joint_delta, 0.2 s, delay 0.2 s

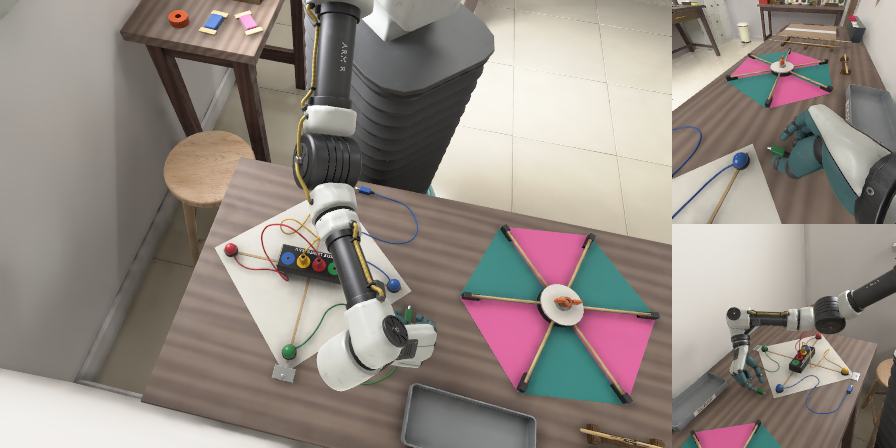R joints 43 29 55 72 -101 -42, 500 -323 36, -42 40 -81, 70 71 -1, 14, tips 15 26 124, 15 67 125, 6 43 74, -10 40 66, -21 39 60. Torso joints 290. Base. Camera 573 -569 785, -37 28 -89, 54 84 4

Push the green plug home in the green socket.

R496495476496525476487t500508498i500492498m500500498r500501499l500499499 B500500500
